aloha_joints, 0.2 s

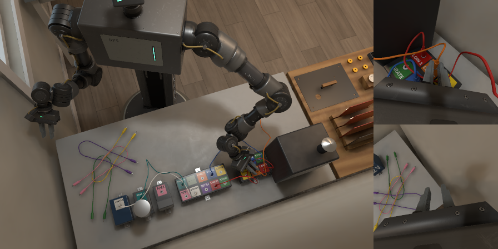R joints -3 1 12 138 60 -101 -68, 411 -379 163, 65 0 -76, 0 -100 0, 26. L joints 30 62 -88 103 46 -89 93, 426 567 66, 36 74 -57, 90 -44 0, 11. Torso joints 844. Base. Camera 741 256 1489, -33 -2 -94, -13 99 2
[0.531, 1.078, -1.533, 1.804, 0.800, -1.554, 1.618, 0.10, -0.050, 0.018, 0.216, 2.404, 1.051, -1.757, -1.186, 0.24, 0.844, 0.000, 0.000, 0.000]

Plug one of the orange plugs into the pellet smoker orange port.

[0.531, 1.079, -1.529, 1.813, 0.801, -1.558, 1.616, 0.00, -0.049, 0.015, 0.221, 2.402, 1.058, -1.757, -1.198, 0.24, 0.844, 0.000, 0.000, 0.000]
